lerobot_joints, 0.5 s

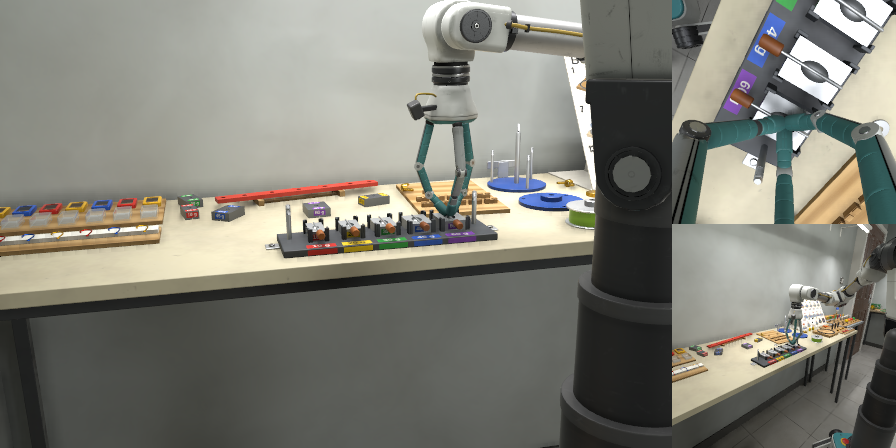R joints 13 58 -32 130 56 -98 91, 395 -310 41, 0 0 -100, 76 -65 0, 0, tips 0 -4 199, 4 3 200, -5 3 200. Torso joints 419. Base. Camera -184 697 342, 61 -75 -27, -78 -63 -3
{"j1.pos": 13.0, "j2.pos": 58.0, "j3.pos": -31.6, "j4.pos": 130.3, "j5.pos": 55.7, "j6.pos": -98.3, "j7.pos": 90.8, "grip.pos": 0, "thumb_x.pos": 0.0, "thumb_y.pos": -4.4, "thumb_z.pos": 198.9, "index_x.pos": 4.4, "index_y.pos": 3.3, "index_z.pos": 199.8, "middle_x.pos": -4.6, "middle_y.pos": 3.1, "middle_z.pos": 200.1, "t1.pos": 419.0, "forward.pos": 0.0, "left.pos": 0.0, "turn_left.pos": 0.0}

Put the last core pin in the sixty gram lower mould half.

{"j1.pos": 12.3, "j2.pos": 57.4, "j3.pos": -32.4, "j4.pos": 128.9, "j5.pos": 54.4, "j6.pos": -97.0, "j7.pos": 90.0, "grip.pos": 54, "thumb_x.pos": 0.0, "thumb_y.pos": 40.9, "thumb_z.pos": 171.6, "index_x.pos": -51.9, "index_y.pos": -30.1, "index_z.pos": 154.2, "middle_x.pos": 52.0, "middle_y.pos": -29.8, "middle_z.pos": 153.7, "t1.pos": 418.6, "forward.pos": -0.1, "left.pos": -0.1, "turn_left.pos": 0.0}
